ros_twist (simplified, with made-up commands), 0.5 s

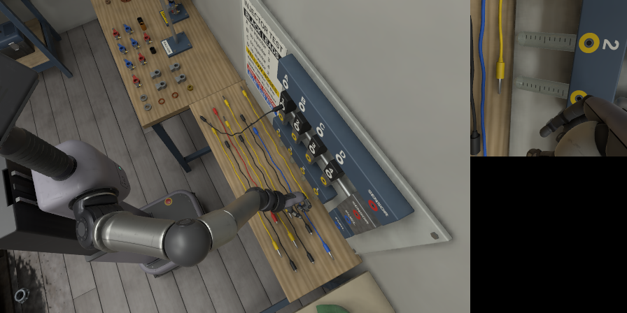R 584 -340 915, 21 -66 -72, 97 24 6, 9, tips 12 24 104, 13 55 105, 6 37 62, -8 34 55. Base. Camera 375 -426 1819, 10 38 -92, 89 -45 -8

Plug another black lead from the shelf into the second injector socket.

twist: {linear: {x: 0.005, y: -0.066, z: -0.053}, angular: {x: 0.04, y: 0.10, z: -0.39}}
gripper: {position: 0.009}
thumb: {thumb_x: 0.000, thumb_y: 0.000, thumb_z: 0.000}
index: {index_x: 0.000, index_y: 0.000, index_z: 0.000}
middle: {middle_x: 0.000, middle_y: 0.000, middle_z: 0.000}
ring: {ring_x: 0.000, ring_y: 0.000, ring_z: 0.000}
cmd_vel: {linear: {x: 0.000, y: 0.000}, angular: {z: 0.000}}
